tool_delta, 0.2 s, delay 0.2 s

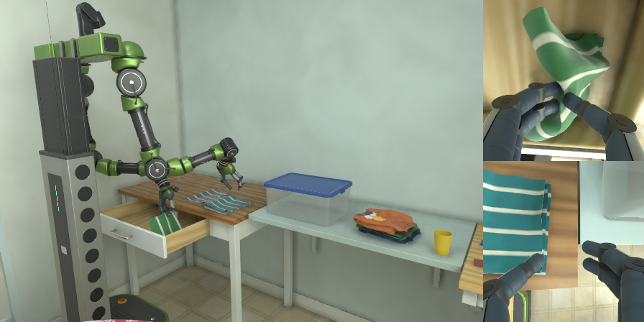R -46 480 1719, 35 90 24, 82 -18 -54, 45, tips 0 -32 145, 12 30 147, -12 31 147. L -394 616 1714, -1 100 0, 78 1 -62, 1, tips 0 7 141, 12 -11 145, -12 -10 145. Base. Camera 1400, 0 20 98, 100 2 0

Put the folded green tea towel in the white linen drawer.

R500500500500500500501t500501500i500500500m500500500 L500448550500500500499t500483491i500517492m500515493 B500500500
